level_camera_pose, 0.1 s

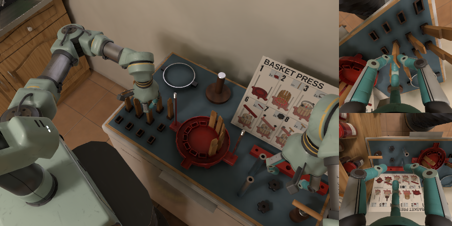R 268 627 220, 0 100 0, -43 0 91, 44, tips 0 -30 146, 26 15 146, -26 15 147. L -102 856 558, 0 100 0, -83 0 56, 4, tips 0 12 147, 8 -5 147, -7 -5 147. Base. Camera 990, -2 85 52, 100 3 0
R567657305500600500457500591044t500500500i500500500m500500500 L474714389500600500417500556004t500500500i500500500m500500500 B500500500

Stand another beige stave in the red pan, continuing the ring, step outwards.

Rt500501499i500501500m500500499 L477704382500600500426500567000t500489495i495511495m505510496
